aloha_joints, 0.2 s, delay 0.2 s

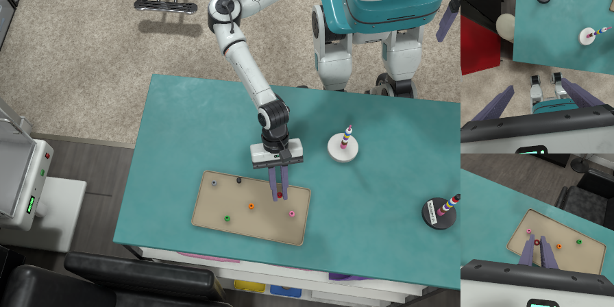R joints 98 68 -104 88 -99 55 25, 603 -443 879, 51 -1 -86, -1 -100 0, 16. L joints 133 27 -91 105 -48 98 -100, 325 78 1109, 0 0 -100, 0 -100 0, 128. Torso joints 297. Base. Camera 1017 -551 2194, -39 -1 -92, 14 99 -6
[2.313, 0.479, -1.586, 1.830, -0.845, 1.707, -1.743, 1.00, 1.712, 1.185, -1.821, 1.533, -1.729, 0.958, 0.430, 0.12, 0.297, 0.000, 0.000, 0.000]

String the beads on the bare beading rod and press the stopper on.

[2.314, 0.478, -1.585, 1.830, -0.845, 1.707, -1.743, 1.00, 1.848, 1.258, -1.773, 1.807, -1.719, 1.138, 0.509, 0.00, 0.297, 0.000, 0.000, 0.000]
